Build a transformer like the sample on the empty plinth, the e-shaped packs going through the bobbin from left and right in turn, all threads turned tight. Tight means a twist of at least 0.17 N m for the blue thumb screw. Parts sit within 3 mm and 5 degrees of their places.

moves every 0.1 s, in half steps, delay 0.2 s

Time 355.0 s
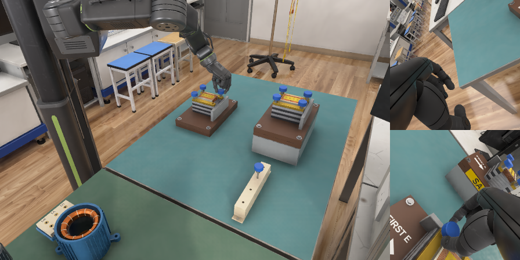C536 R520632487495600496592503461011t512522604i514554605m506538553r492536547l482535543e480547436 L488615589500600500404500528016t514480590i514441592m505464562r492466555l482467550e404554635

R497498497500536500500e505482542
R497494497
Re500480520
R499492499
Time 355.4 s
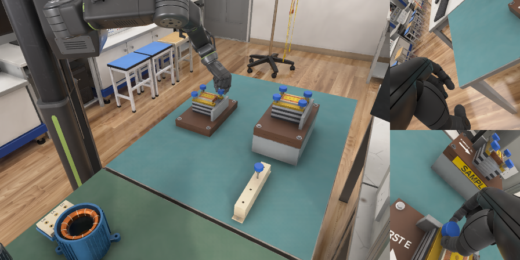C536 R520632487494600498580503440011t513522604i514554606m506538553r492536547l482535543e481546442 L488615589500600500404500528016t514480590i514441592m505464562r492466555l482467550e404554635

hold
hold
hold
R497498497
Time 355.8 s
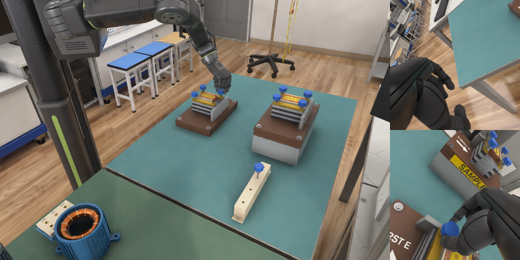C536 R520632487494600498579503439011t513522604i514554606m506538553r492536547l482535543e481543444 L488615589500600500404500528016t514480590i514441592m505464562r492466555l482467550e403554635

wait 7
Rt503517495i502483494
Rt501508498i500492498
Rt500499500i500501500
R499498499
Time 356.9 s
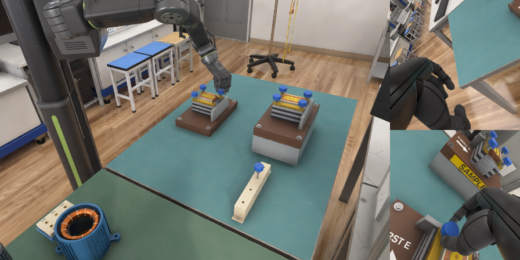C536 R520632487494600498579503439011t513522604i514554606m506538553r492536547l482535543e481543444 L488615589500600500404500528016t514480590i514441592m505464562r492466555l482467550e403554635

Rt500499500i501501500
Rt500498500i500501500
Rt500497500i500503500
Rt500492500i500509500m500499504r500498502l500499503
Rt499495500i499508500m500498506r500498506
Rt500497500m500499506r500499505l501498503
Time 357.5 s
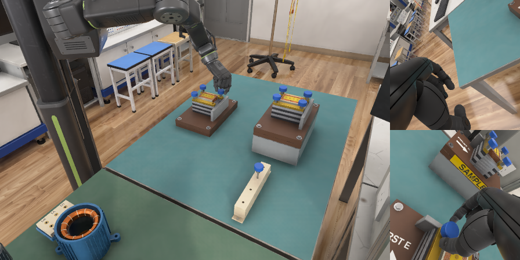C536 R520632487494600498579503439016t513519605i514557606m506538553r492536547l482535543e481543444 L488615589500600500404500528016t514480590i514441592m505464562r492466555l482467550e404554635

Rm499500505r500500503l501499503
Rr500500502l500499503
Rm500500502l500500502
R497490497r500500502
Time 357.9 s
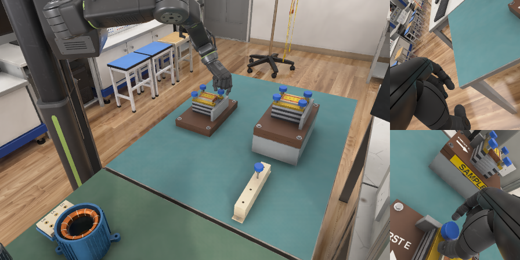C536 R520632487494600498579503439024t513514605i513565606m506536560r492534552l482533547e481543444 L488615589500600500404500528016t514480590i514441592m505464562r492466555l482467550e404554635

R499476499m500500501r500500502l500500501
R499466493l500500501
R500468486
R504474465
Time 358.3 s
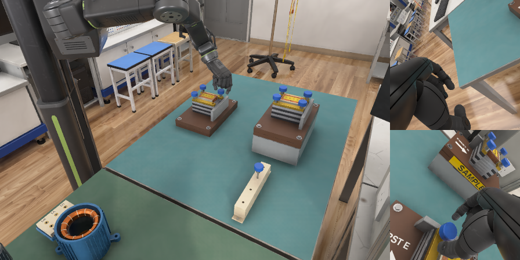C536 R520631487494600498579503439024t513514605i513565606m505536562r492534555l482533549e481543444 L488615589500600500404500528016t514480590i514441592m505464562r492466555l482467550e404554635

R509482438500498500500
R516490403501498499500e479484425
R522496369501496499500e470486404
R526498345501496496500e458496384
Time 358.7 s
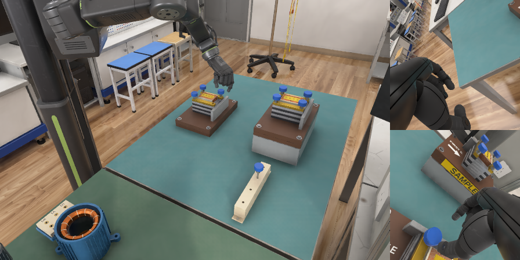C536 R521626481494600498579503439024t513514605i513565606m505537562r492534555l482533550e480540439 L488615589500600500404500528016t514480590i514441592m505464562r492466555l482467550e404554635

R528502332500494497500e444528361
R528502326501494496500e430548352
R528506323e419570355
R528504321501496496500e416568375
